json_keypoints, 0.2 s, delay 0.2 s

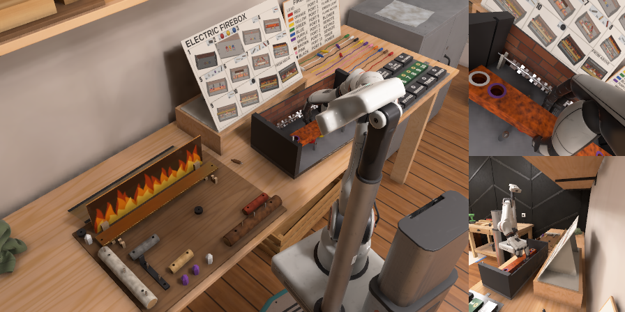R 533 -295 79, 1 -2 -100, 99 12 0, 51, tips 22 30 177, 34 103 178, 9 103 178, -15 61 79, -31 59 72. Base. Camera -446 726 1199, 61 -40 -68, -54 -84 0
{"arm": {"points": [532.6, -293.0, 199.0, 497.8, -299.2, 78.9, 568.7, -290.5, 79.1], "thumb": [22.3, 30.5, 176.5], "index": [33.9, 103.1, 178.1], "middle": [9.1, 103.5, 177.8], "ring": [-14.7, 60.6, 79.2], "little": [-31.3, 59.3, 72.3]}, "base": [0.0, 0.0, 0.000]}

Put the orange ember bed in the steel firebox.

{"arm": {"points": [532.6, -291.1, 191.8, 505.2, -297.8, 71.7, 561.8, -290.9, 71.9], "thumb": [25.7, 67.5, 165.5], "index": [31.7, 83.4, 174.0], "middle": [7.9, 85.9, 172.4], "ring": [-14.2, 60.4, 79.1], "little": [-30.6, 59.2, 72.4]}, "base": [-0.1, 0.1, 0.000]}
